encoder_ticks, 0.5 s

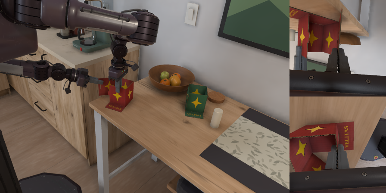R joints 76 47 -101 99 -70 -13 39, 438 -211 913, 0 0 -100, -98 -21 0, 1. L joints -10 12 -42 96 3 -10 3, 446 -86 906, 73 -59 -34, 63 78 -1, 2. Torso joints 852. Base. Camera -316 -830 1515, 71 44 -55, 56 -82 7
2911,2580,897,3177,1249,1898,2490,1,1932,2184,1571,3139,2084,1930,2081,2,852,0,0,2048

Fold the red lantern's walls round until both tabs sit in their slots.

2908,2581,895,3177,1253,1894,2490,0,1923,2174,1563,3139,2103,1930,2070,14,852,0,0,2048
